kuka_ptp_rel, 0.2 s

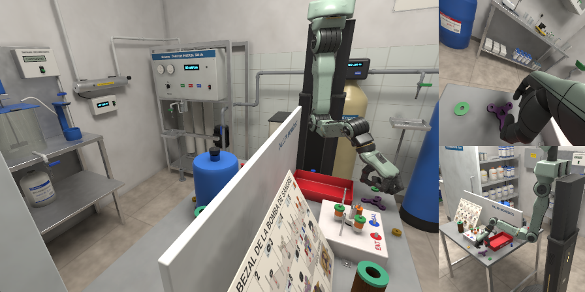R joints -27 2 108 19 -81 -32, 465 283 61, -3 -3 -100, 49 87 -4, 23, tips 22 27 129, 22 86 130, 8 52 90, -13 48 79. Torso joints 704. Base. Camera 1379 107 576, -80 -46 -38, -48 88 -5

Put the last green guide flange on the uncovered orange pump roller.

PTP_REL {A1 -0.65, A2 -1.66, A3 0.44, A4 3.85, A5 -1.20, A6 -7.13}
GRIP(23.4)
